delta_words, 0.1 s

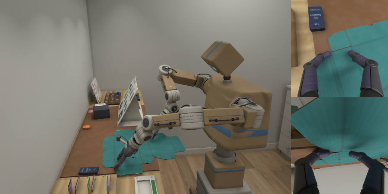R 5 679 1314, -61 77 -18, 11 -14 -98, 45, tips 0 -31 132, 0 30 131. L -160 667 1029, -60 77 20, 14 -14 98, 46, tips 0 31 146, 0 -31 147. Base. Camera 693, -1 30 95, 100 3 0

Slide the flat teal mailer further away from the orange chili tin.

R right 1 down 1 near 2 tipaway 0t500500500i500500500 L right 1 down 1 near 2 tipaway 0 open 2t500500500i500499500 B496502500
